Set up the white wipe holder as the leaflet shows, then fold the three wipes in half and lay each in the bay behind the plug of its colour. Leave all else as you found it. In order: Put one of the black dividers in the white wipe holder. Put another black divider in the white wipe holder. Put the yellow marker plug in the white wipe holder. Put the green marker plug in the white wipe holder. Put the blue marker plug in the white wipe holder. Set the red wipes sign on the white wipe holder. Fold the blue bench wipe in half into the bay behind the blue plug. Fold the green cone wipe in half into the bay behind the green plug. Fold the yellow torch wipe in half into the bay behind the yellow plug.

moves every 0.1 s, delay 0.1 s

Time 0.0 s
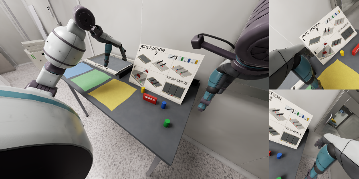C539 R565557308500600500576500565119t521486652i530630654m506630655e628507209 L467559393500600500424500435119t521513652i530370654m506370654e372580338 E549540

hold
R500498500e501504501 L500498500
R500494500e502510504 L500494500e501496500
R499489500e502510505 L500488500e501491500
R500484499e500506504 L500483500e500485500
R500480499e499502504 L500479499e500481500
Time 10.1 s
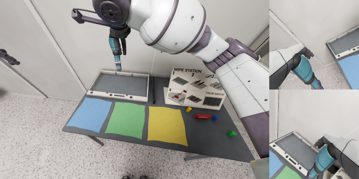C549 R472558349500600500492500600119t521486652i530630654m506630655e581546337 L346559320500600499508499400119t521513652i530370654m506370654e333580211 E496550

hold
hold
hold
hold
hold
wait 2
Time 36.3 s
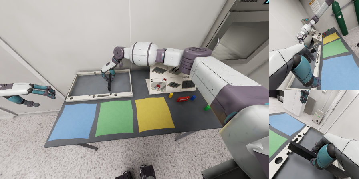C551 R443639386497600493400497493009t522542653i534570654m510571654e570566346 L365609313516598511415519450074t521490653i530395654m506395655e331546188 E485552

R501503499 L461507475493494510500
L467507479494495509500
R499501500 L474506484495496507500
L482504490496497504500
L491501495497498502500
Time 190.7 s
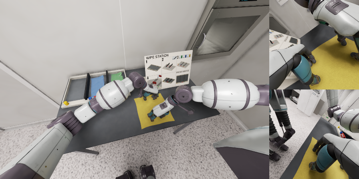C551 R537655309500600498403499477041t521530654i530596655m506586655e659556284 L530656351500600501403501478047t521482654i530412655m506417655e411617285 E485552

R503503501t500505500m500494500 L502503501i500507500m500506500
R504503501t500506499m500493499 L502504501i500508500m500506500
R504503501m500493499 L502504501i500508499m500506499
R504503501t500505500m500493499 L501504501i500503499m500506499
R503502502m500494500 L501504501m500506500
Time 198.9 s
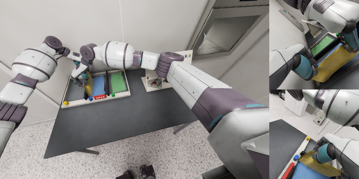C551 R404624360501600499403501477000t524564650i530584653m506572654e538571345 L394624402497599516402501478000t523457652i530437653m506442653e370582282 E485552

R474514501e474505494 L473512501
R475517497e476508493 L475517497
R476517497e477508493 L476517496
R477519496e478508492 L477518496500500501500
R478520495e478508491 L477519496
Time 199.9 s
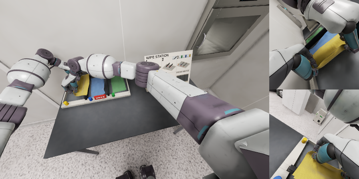C551 R377643356501600500403500477000t524564650i530584653m506572654e510578336 L368643398496598517403500477000t523457652i530437653m506442653e370583281 E485552

R476515495e473497489 L476516495
R478512496e476502487 L478512496
R482510496e480503488 L482509496
R488507497e486502492 L488507497
R492504498 L493503499
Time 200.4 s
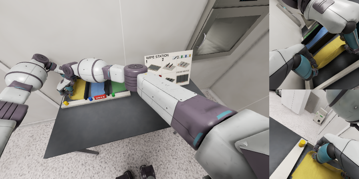C551 R367649354500600500403500477000t524564650i530584653m506572654e498578330 L357650396496598517403500477000t523457652i530437653m506442653e371582283 E485552

L497501499
L499500500
hold
hold
R501500500t499503499i500499500m500496499 L502500500t500493498i499503499m500501499
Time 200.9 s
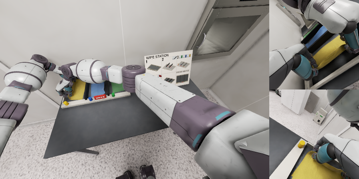C551 R366650354500600500403500477000t524564650i530584653m506572654e496578330 L356650396496598517403499477000t523457652i530437653m506442653e371581283 E485552

R502499500t498489503i500506501m500507501 L503499501t499504500i500491502m499488502
R504499501t498462506i500519502m500519502 L503499501t499524503i500473504m499465504
R504498501t498446504i500527501m500534501 L504499501t499539502i500458503m500451502
R503498501t500455502i500523500 L504499501t499536501i500459500m501463500
R503497501t500469498i500512499m500520499 L503497501i500473498m501481498
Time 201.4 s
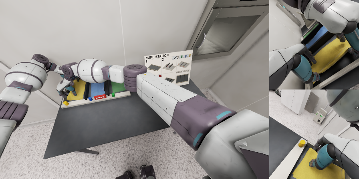C551 R367649354500600500403500477067t522518655i530608655m506601656e498578331 L358650396495598517403499477070t522489654i530399656m506398656e371582283 E485552

R504495501m500512499 L503494500t500510499m500489498
R503493501i500503499 L502493500t500507499
R502489500i500501500 L502489500t500502500
R501486500 L501486500
R499484500 L498483500t500499500
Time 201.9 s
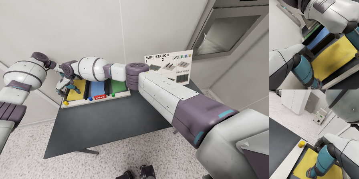C551 R369644355500600500403500477090t522503653i530614654m506613655e501576333 L359645396495598517403499477091t521498653i530387655m506387655e369581281 E485552

R498482499 L497482499
R504478499500502500500e510487509 L499480493499497499500
R514477499500504500500e523486515 L503481486498494499500
R531482499499508500500e541489521 L506488477498489499500e474510462
R544490498499512500500e555493522 L510498470497485498500e472515452
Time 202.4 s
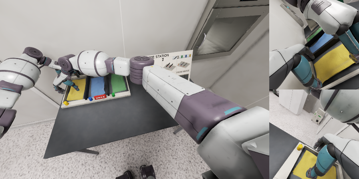C551 R373634354500600501402500482090t522503653i530614655m506613655e506571337 L359636392495599515404499471090t521497653i530387655m506387655e364581276 E485552

R551494498499514500500e561494520 L511504465497484497500e474516449
R551494497498514501500e560494516 L511503465497483497500
R550492498497515501500e557493512 L510496464498483497500
R550489497497516500500 L510489463498483497500
R549485496497516500500 L510481462499483497500
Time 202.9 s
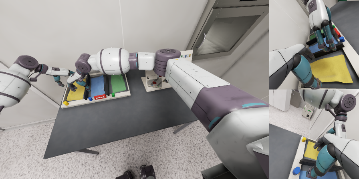C551 R402629353499600498401499512090t522503653i530614655m506613655e543566347 L365634371494600508420500440090t521497653i530387655m506387655e348587244 E485552

R548484496497516501500 L508477462499483497500
R548484495498516501500e550494500 L505479462499483497500
R548485494499516500500e548493498 L503481463499483497500
R548486493499516500500e546496495 L503483463499484497500
R548488493499516500500e545497493 L502483463499484498500
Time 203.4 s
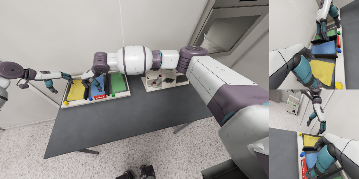C551 R429621350495600496409497542090t522503653i530614655m506613655e571564347 L368623351496600505444502417090t521497653i530387655m506387655e338578218 E485552

R549488493500516499500 L503482463498483498500
R549486493501516498500 L504480463498483498500
R548485493501516497500 L506478463498483498500
R547485494500515496500e532489492 L507478463498484498500
R547485494500515496500e531485492 L506481467498485498500
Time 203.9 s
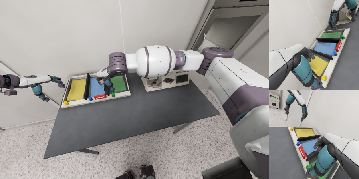C551 R455613346496600499426498567090t522503653i530614655m506613655e593561341 L371611331498600502472501404090t521497653i530387655m506387655e332559196 E485552

R546485495500515497500 L505485473499488498500
R541487497500514497500 L504492480499491498500
R535490498500511497500 L503496487499494498500
R526494499500508498500 L501499494
R517497499500506498500
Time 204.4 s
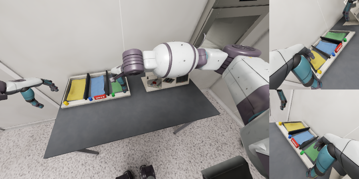C551 R475607344498600500442499581090t522503653i530614655m506613655e606557337 L373606321500600501487501401090t521497653i530387655m506387655e331547187 E485552

R508499500
hold
hold
hold
hold
